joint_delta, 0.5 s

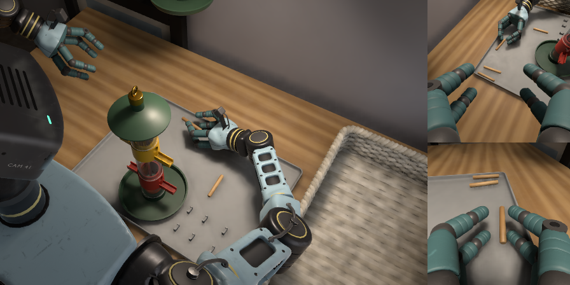R joints 55 17 -79 54 141 -41 -5, 555 73 31, 12 92 -36, 99 -12 0, 23, tips 18 -20 131, 19 19 131, -19 19 131, -19 -19 131. L joints 15 100 -25 107 147 -51 16, 460 317 215, 36 -70 -62, -89 -45 0, 60, tips 19 38 131, 19 -38 131, -19 -38 131, -19 38 131. Torso joints 686. Base. Camera -49 -355 970, 50 31 -81, 54 -84 1

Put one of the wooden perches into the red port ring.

R499496502492502493500481t500508500i500488500m500492501r500509500 L500500501499500499501501t500499500i500500500m500500500r500501501 B500500500
